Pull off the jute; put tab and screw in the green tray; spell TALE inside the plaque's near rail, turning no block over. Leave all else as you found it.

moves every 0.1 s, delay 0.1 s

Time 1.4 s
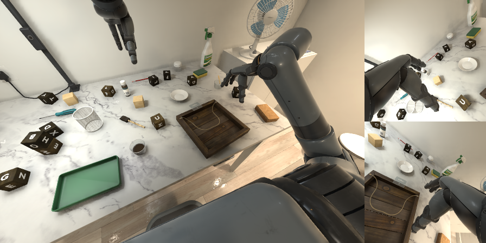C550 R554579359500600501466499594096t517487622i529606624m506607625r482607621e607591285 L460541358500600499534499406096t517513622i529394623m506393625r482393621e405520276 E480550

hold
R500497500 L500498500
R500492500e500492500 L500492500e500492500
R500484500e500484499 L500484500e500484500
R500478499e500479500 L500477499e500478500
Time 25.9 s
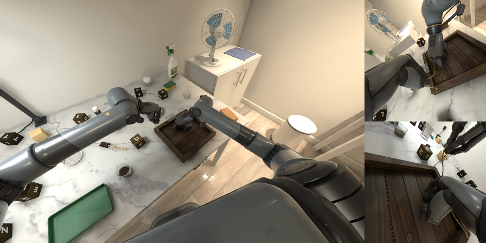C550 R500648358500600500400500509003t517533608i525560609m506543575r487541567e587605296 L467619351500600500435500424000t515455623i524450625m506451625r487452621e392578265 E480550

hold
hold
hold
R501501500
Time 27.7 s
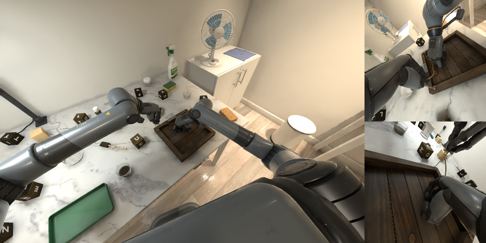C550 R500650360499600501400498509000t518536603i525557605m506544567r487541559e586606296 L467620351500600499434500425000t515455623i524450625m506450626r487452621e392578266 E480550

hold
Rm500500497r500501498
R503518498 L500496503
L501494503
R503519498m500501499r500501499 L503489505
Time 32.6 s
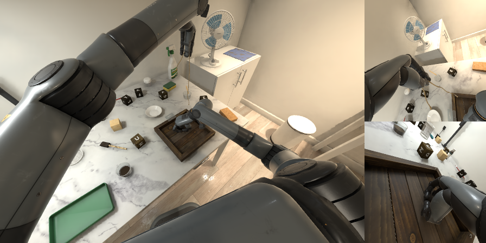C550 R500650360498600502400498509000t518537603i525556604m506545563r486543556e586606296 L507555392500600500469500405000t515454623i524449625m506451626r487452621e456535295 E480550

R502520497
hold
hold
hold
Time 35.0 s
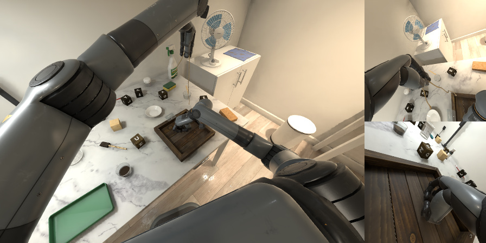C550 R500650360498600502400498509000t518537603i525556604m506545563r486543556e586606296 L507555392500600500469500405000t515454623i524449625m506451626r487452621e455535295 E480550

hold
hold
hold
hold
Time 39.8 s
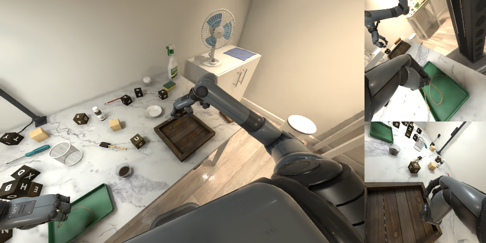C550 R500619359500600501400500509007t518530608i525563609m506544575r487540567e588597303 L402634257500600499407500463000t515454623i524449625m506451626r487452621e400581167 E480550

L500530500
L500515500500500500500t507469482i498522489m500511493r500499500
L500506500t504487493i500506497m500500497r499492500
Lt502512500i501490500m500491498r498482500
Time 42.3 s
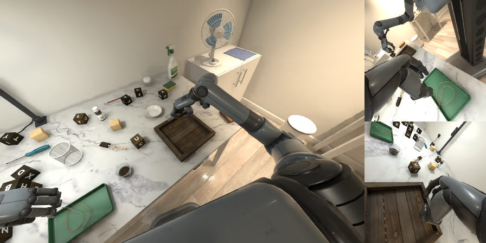C550 R500619359500600501400500509007t518530608i525563609m506544575r487540567e588597303 L402609257500600499407500463036t517479623i526427625m506427624r485427621e397578169 E480550

E545500
L500499500 E577500
E599500
E603500
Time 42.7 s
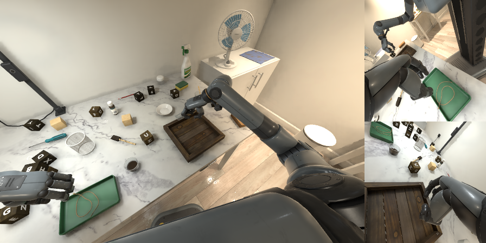C550 R526619356500600501404500529007t518530608i525563609m506544575r487540567e601597284 L410608277500600499401500483036t517479623i526427625m506427624r485427621e386578192 E492550

E586500
E553500
hold
hold
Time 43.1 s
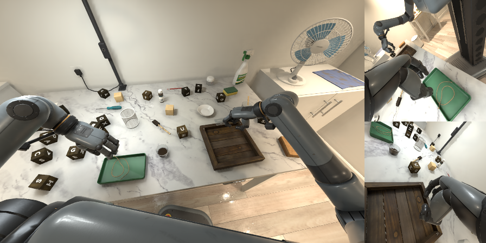C550 R566619340500600501420500560007t518530608i525563609m506544575r487540567e612597247 L430608305499600499402500518036t517479623i526427625m506427624r485427621e379578232 E512550

hold
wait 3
Ri500501500
Rt499496504i500506506m500500505
Rt499486513i501519515m500507525
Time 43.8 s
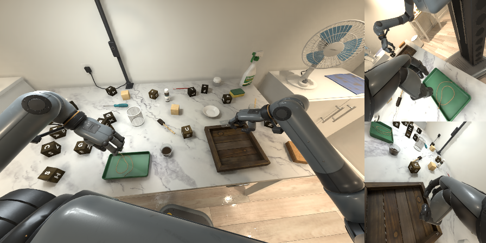C550 R568619339500600501421500561009t517529609i526565611m506544576r487540567e612597245 L431608306499600499402500519036t517479623i526427625m506427624r485427621e379578235 E513550

Rt499470515i503534514m500532544
Rt501468510i503534506m500557540
Rt501474502i502519500m500554521
Rt501486498m500525505
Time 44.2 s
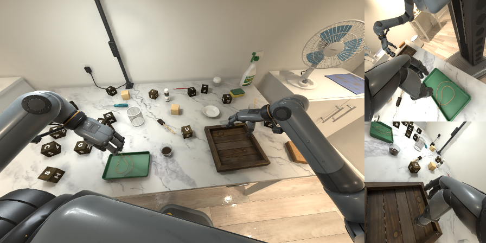C550 R568619339500600501421500561081t517497624i529602625m506587624r487540567e612597245 L431608306499600499402500519036t517479623i526427625m506427624r485427621e379578235 E513550

Ri500502499m500511499
Rt500497499m500505499
R500499499t500503501i500498500m500498499 L499500502
R500497500t500509502i499493500m500490500 L497498509500497500500
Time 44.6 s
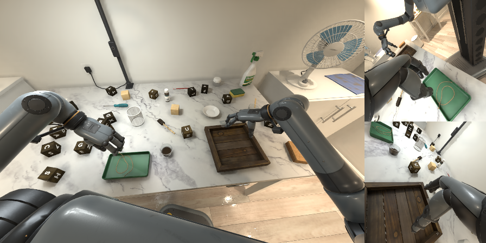C550 R568619339500600501421499561096t517488622i529602625m506606625r487540567e612597245 L431608306499600499402500519036t517479623i526427625m506427624r485427621e379578235 E513550

R500495500t500510501i499491499m500488500 L492494519500493500500
R500489500t500511500i499492499m500488500 L485489536501487500500e495492520
R500484501500501500500t499511500i499492499m500488500 L479484550501482500500e493487528
R500480505500507500500t499512500i499489500m500488500 L476482556500479500500e494484532
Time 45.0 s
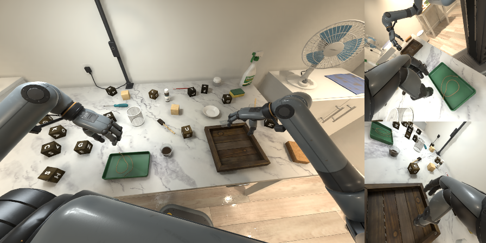C550 R568614339500600501421499562070t517502624i527589625m506588625r487540567e613596246 L425604321500600499400500501036t517479623i526427625m506427624r485427621e377575243 E513550

R500477510499514500500t500513500i499488500m500488500 L475482559500478500500e495482532
R500474515499523500500t500511500i499490500m500495500 L475482559501479500500e497480533
R499473519500530500500t500508500i500495500m500495500 L475482559502479500500e499478533
R499471522501534499500t500502500i500497500 L475482558502479500500e501475533
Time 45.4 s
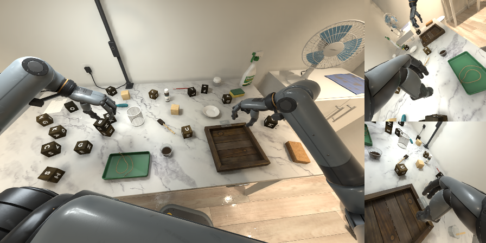C550 R568605344500600500440500580046t517515624i526577625m506579625r487540567e613594249 L416597344500600498404500474036t517479623i526427625m506427624r485427621e375568255 E513550

R499471523500535499500t500498500i500499500m500499500 L475483558501478500500e503473532
R499471523500535500500t500503500i500497500m500498500r500500499 L475485559501476501500e505471532
R499471522501535500500t500502500i500499500m500499500r500501500 L474488559502475501500e508477532
R499470519501535499500t500504500i500498500m500498500r500500499 L472493558502472500500e511490531
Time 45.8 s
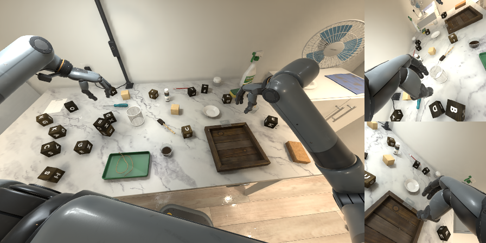C550 R568590355500600500496500600040t517518624i526574625m506575625r487540566e609589264 L403590372500600498421499439036t517479623i526427625m506427624r485427621e378554273 E513550

R499471514500535499500t500501500i500501500m500499500r500500501 L472499557502468500500e511503531
R498471507500535499500m500501500 L472506557502465501500
R497471499500535499500m500501500e491472527 L473510557502463501500
R496470490500535500500e508447518 L474512556502463501500
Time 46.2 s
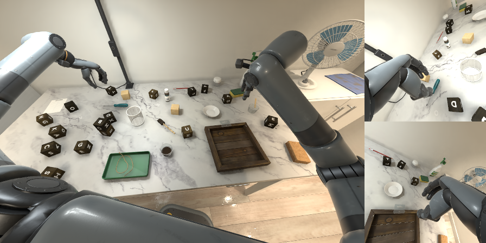C550 R567579359500600500541500591039t517519624i526575625m506575625r487540567e604583275 L393591394501600499454499411036t517479623i526427625m506427624r485427621e382556284 E513550

R496470483500534500500e523414506 L476511551502465501500
R498472478500534499500 L484508536501475501500
R500473476499534500500e506400491 L491505522501485502500
R499472476499533501500e493405487 L496503510501493502500
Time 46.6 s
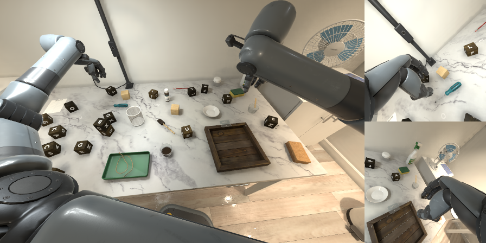C550 R565565350501600500584499554040t517519624i526575625m506575625r487540567e609541278 L383595413501600499498499400036t517479623i526427625m506426624r485427621e394560302 E513550

R498470475500534501500e482415485
R497471475500534501500e474427484
R497471476499533501500e470437484 L500500500501500500500
R497477482499525500500e474454487
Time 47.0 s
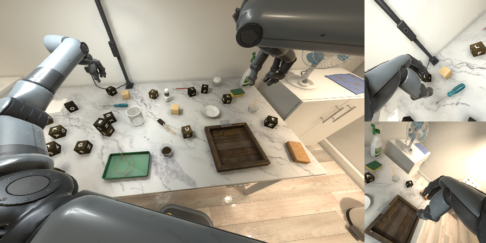C550 R564553340500600500600500507040t517519624i526575625m506575625r487540567e600508271 L383595414500600500500500400036t517479623i526427625m506426624r485427621e395561302 E513550

R498486489499515500500e482473492
R499495495499507500500e490488496
hold
R500500500
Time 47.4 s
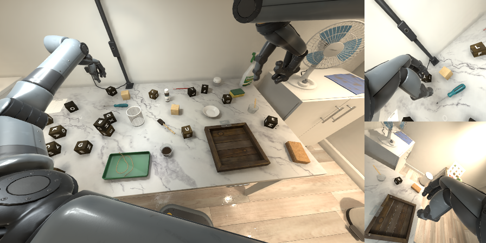C550 R563549337500600500600500492040t517519624i526575625m506575625r487540567e595501268 L383595414500600501500501400036t517479623i526427625m506426624r485427621e395561302 E513550

R500499500500500500500
hold
L500500500
R500501500 L500501500
R500505500e500505500 L501505500e500505500
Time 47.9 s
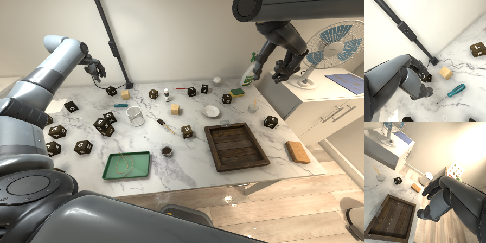C550 R563549337500600500600500492040t517519624i526575625m506575625r487540567e595501269 L383595414500600501500501400036t517479623i526427625m506426624r485427621e395561302 E513550

R500512500e500512500 L501511500e500512500
R500518500e500519500 L500518500e500518501
R500522500e501522500 L500523500e500522500
R500526500e501523501 L500527500e500524500
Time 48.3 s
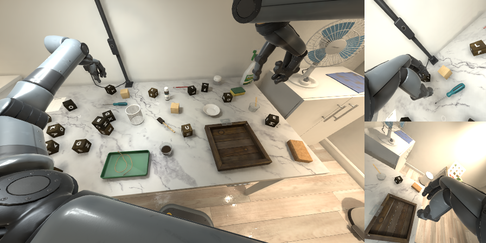C550 R563550337500600500600500492040t517519624i526575625m506575625r487540567e595502269 L383596414500600501500501400036t517479623i526427625m506426624r485427621e395562302 E513550

R500526500e501522501 L500525500e500523500
R500523500e500521500 L500522499e500521500
R500520499e500521500 L500520499e500520500
R500519499e500520500 L500520500e500520500
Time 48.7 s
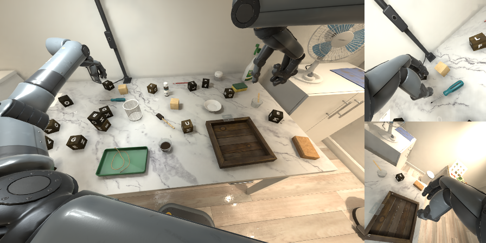C550 R563551337500600500600500492040t517519624i526575625m506575625r487540567e595503269 L383597414500600501500501400036t517479623i526427625m506426624r485427621e395563302 E513550

R500518500e500520499 L500519500e501520501
R500520500e500521500 L500520500e500521501
R500522500e500521500 L500521500e500521500
R500520500e500520500 L500520500e500520500
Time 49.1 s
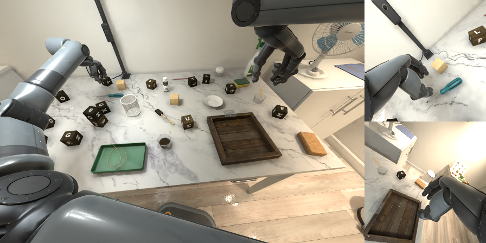C550 R563551337500600500600500492040t517519624i526575625m506575625r487540567e595503269 L383597414500600501500501400036t517479623i526427625m506426624r485427621e395563302 E513550

R500519500e500520500 L500519500e500520500
R500519499e500520499 L500519499e500520500
R501518500e500520499 L500518499e500520500
R501514500e499519499 L500514500e500518501
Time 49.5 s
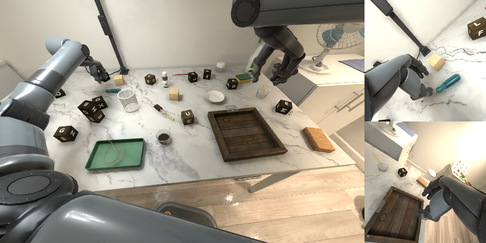C550 R563551337500600500600500492040t517519624i526575625m506575625r487540567e595503269 L383597414500600501500501400036t517479623i526427625m506426624r485427621e395563302 E513550

R500508500e499512499 L500507500e501510501
hold
hold
hold
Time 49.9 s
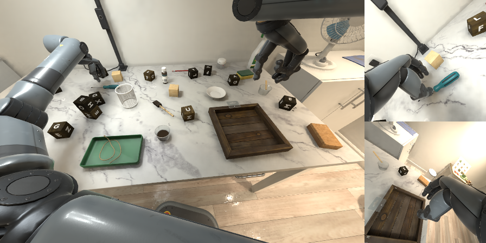C550 R563549337500600500600500492040t517519624i526575625m506575625r487540567e595501269 L383595414500600501500501400036t517479623i526427625m506426624r485427621e395561302 E513550

hold
hold
L501504500500499500500t500499500r500502500
L501508499t500493499i500503499m500501500
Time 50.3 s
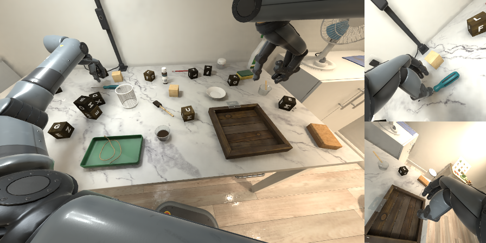C550 R563549337500600500600500492040t517519624i526575625m506575625r487540567e595501269 L383595414500600501500501400036t517479623i526427625m506426624r485427621e395561302 E513550

L501515499500499500500t500498500i500502500
L502522499500498500500t500496500i500502500
L502526499t501490498i500506499m500503499
L502526498499498500500t500499500i500501500m500500501
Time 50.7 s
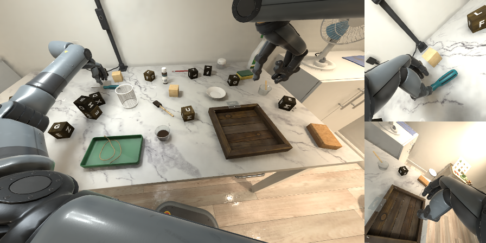C550 R563549337500600500600500492040t517519624i526575625m506575625r487540567e595501269 L384603414500600500503500400029t517475623i526430624m506427624r485429621e394565301 E513550

L502518498t500505501i500498501m500501501
L501510499
L500504500
Li500499500
